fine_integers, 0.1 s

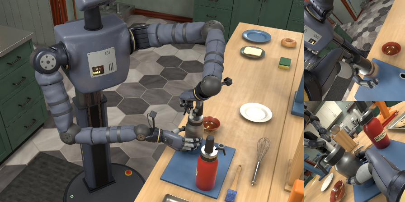R 478 249 103, -4 98 -17, 100 4 0, 72, tips 15 3 125, 21 91 126, 4 91 126, -13 89 121, -28 88 109. L 475 233 230, -2 0 -100, 100 2 -2, 7, tips 15 -34 124, 24 -57 126, 6 -55 124, -10 -43 56, -22 -42 51. Base. Camera 1365 -476 1106, -70 41 -59, 50 87 1
47828,24914,10302,-13082,-13517,-10949,7241,1488,314,12475,2124,9059,12558,391,9051,12565,-1273,8940,12144,-2779,8778,10912,47454,23298,23007,-21879,-22351,279,694,1547,-3395,12384,2375,-5672,12598,610,-5507,12414,-988,-4290,5594,-2210,-4187,5111,0,0,0

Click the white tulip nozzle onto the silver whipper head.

47997,24913,10296,-13092,-13499,-10927,5770,1520,1587,12529,2120,8421,12588,413,8651,12536,-1262,8649,12144,-2783,8783,10910,47602,23430,21620,-21842,-22326,348,0,1766,-5809,11512,2076,-4273,12085,565,-4573,11975,-1001,-4267,5600,-2143,-4101,5201,3,0,1
